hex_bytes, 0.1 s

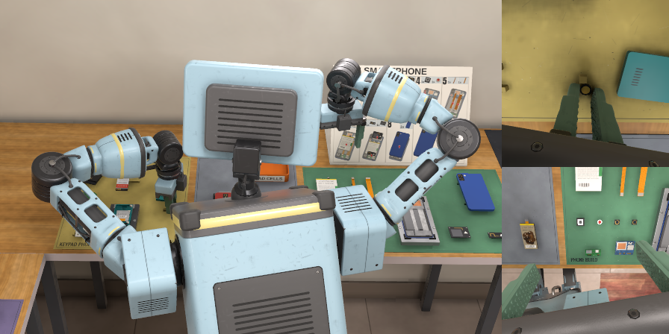R 244 1126 1525, 0 100 0, 97 0 24, 110. L -195 1358 1535, 0 100 0, 21 0 98, 15. Base. Camera 1370, 1 62 79, 100 -2 0

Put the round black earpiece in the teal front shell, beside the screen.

8008008008008008000007FB7FF800800800800E01800800800
